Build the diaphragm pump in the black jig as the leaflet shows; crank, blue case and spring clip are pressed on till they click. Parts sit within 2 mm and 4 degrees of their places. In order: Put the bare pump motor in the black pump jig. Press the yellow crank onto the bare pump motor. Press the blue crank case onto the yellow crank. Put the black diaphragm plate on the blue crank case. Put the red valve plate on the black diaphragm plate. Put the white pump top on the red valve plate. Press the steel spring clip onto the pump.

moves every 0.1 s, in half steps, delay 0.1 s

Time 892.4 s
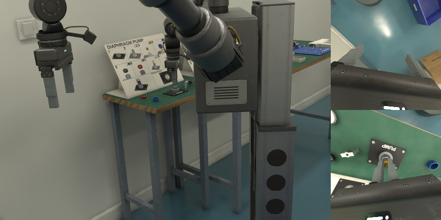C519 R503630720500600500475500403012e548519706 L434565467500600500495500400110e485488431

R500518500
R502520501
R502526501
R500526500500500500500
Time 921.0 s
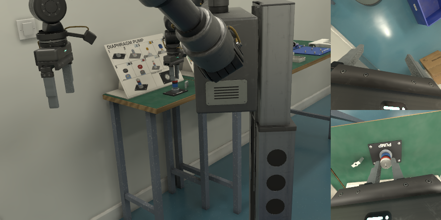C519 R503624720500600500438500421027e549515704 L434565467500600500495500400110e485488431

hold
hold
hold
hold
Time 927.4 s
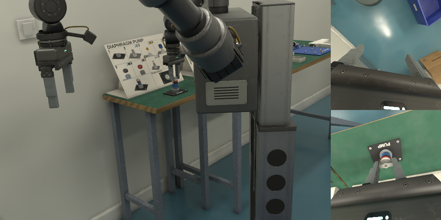C519 R503624720500600500430500429032e550516704 L434565467500600500495500400110e485488431

R500516500
R500518500
R502524501
R502530501
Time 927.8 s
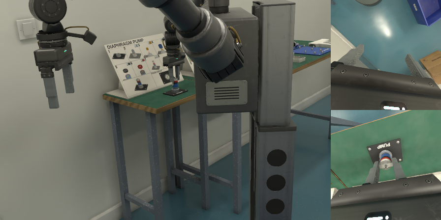C519 R503625720500600500430500429032e549517705 L434565466500600500495500400110e485488431

hold
hold
R500520500
R500510500
R500502500
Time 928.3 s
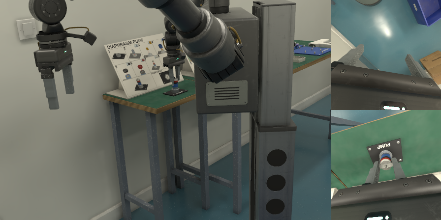C519 R503625720499600501430500429032e549518705 L434566466500600500495500400110e485488431

R500496500
hold
R500496500
hold
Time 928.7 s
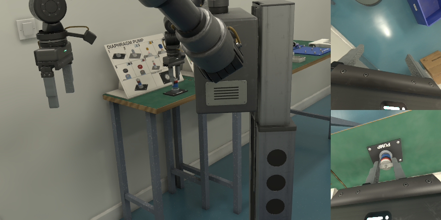C519 R503625720500600500430500429032e549517704 L434565467500600500495500400110e485488431

hold
hold
R502502501
R500504500500500500517
R500504500
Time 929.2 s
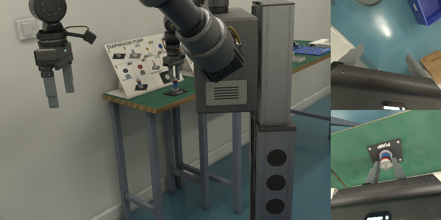C519 R503625720500600500430500429032e549517704 L434565467500600500495500400110e485488431

hold
hold
hold
R501488498
R501472498500500500530
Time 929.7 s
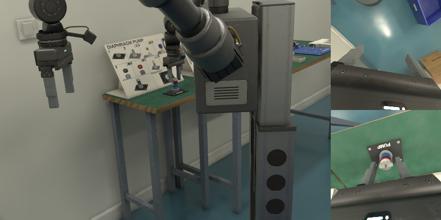C519 R503625720500600500430500429049e549517705 L434565467500600500495500400110e485488431

R501460498
R502454494
R504438487
R507424475
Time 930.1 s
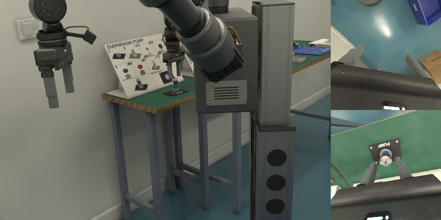C519 R503619719500600500430500429049e551513703 L434565467500600500495500400110e485488431

R509420469
R512430466
R508450471
R508472479
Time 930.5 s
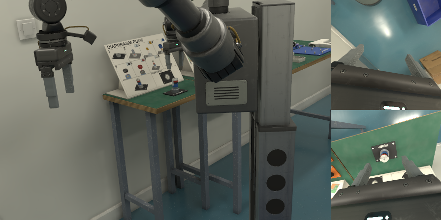C519 R504605714500600500430500429079e556503697 L434565467500600500495500400110e485488431

R503490490
hold
hold
hold
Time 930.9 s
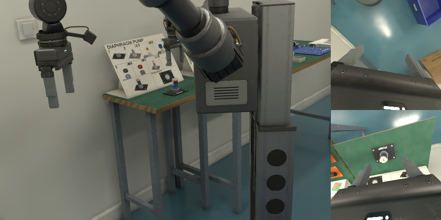C519 R505601711500600500430500429079e557501695 L434565467500600500495500400110e485488431

hold
hold
hold
hold
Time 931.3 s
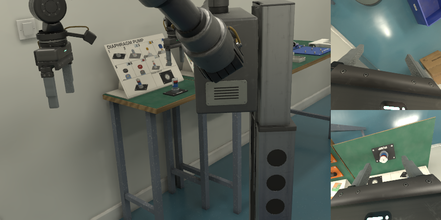C519 R505601711500600500430500429079e557501695 L434565467500600500495500400110e485488431

hold
hold
hold
hold
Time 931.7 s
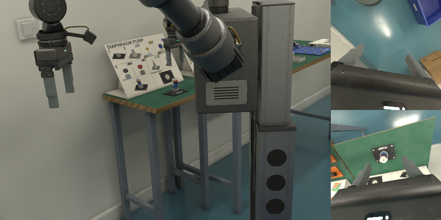C519 R505601711500600500430500429079e557501695 L434565467500600500495500400110e485488431

done
